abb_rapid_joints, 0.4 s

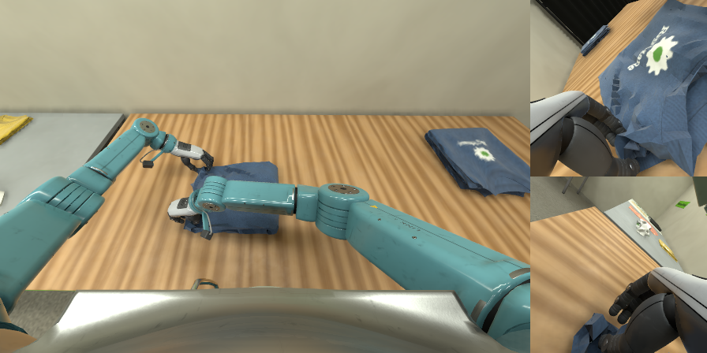R joints 56 -12 -89 70 49 -41 2, 341 248 34, 2 13 -99, 15 98 13, 26, tips 15 26 124, 22 67 125, 4 68 126. L joints 55 31 -45 49 95 -73 -85, 550 246 36, 2 -10 -100, -15 98 -10, 28, tips 15 -25 124, 21 -68 125, 4 -69 125. Torso joints 340. Base. Head 0 55. Camera 129 0 584, 57 0 -82, 0 -100 0
T_ROB_R: MoveAbsJ [56.0,-11.6,-88.6,70.0,48.8,-41.3,2.0], vmax, fine, tool0;
T_ROB_R: g_MoveTo 26.2;
T_ROB_R: Set_thumb [14.8,26.2,124.5];
T_ROB_R: Set_index [21.5,67.3,125.3];
T_ROB_R: Set_middle [4.0,67.5,125.7];
T_ROB_L: MoveAbsJ [54.7,31.5,-45.1,49.5,94.6,-73.2,-84.5], vmax, fine, tool0;
T_ROB_L: g_MoveTo 28.5;
T_ROB_L: Set_thumb [15.1,-25.2,124.5];
T_ROB_L: Set_index [21.2,-68.5,125.4];
T_ROB_L: Set_middle [4.4,-68.7,125.2];
Set_torso [339.6];
Set_base [0.0,0.0,0.0];
Set_head [0.1,55.1];

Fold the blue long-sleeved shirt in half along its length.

T_ROB_R: MoveAbsJ [53.9,-12.8,-88.3,67.1,47.9,-35.2,0.0], vmax, fine, tool0;
T_ROB_R: g_MoveTo 26.0;
T_ROB_R: Set_thumb [15.8,26.2,124.4];
T_ROB_R: Set_index [21.6,67.4,125.3];
T_ROB_R: Set_middle [3.9,67.4,125.7];
T_ROB_L: MoveAbsJ [55.9,31.9,-45.0,46.3,94.4,-75.2,-87.6], vmax, fine, tool0;
T_ROB_L: g_MoveTo 28.1;
T_ROB_L: Set_thumb [15.0,-25.3,124.5];
T_ROB_L: Set_index [21.5,-68.8,125.3];
T_ROB_L: Set_middle [4.4,-68.5,125.3];
Set_base [0.0,-0.2,0.0];
Set_head [-0.1,55.0];
